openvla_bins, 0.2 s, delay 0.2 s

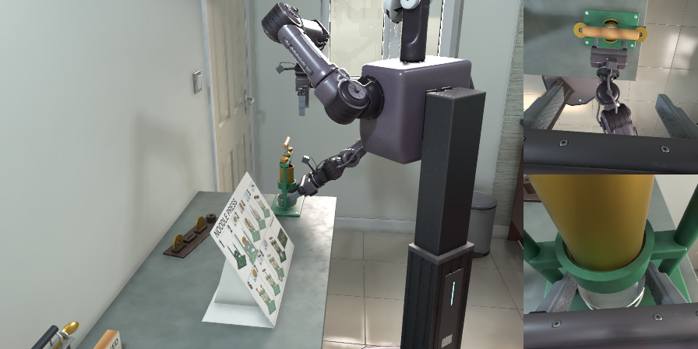R 104 86 1916, -79 51 35, 18 -35 92, 77. L 155 -242 1783, 3 93 36, 20 -36 91, 110. Base. Camera 809, -3 -93 -36

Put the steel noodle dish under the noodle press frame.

128 128 128 128 128 128 214 128 128 128 128 128 128 255 128 128 128
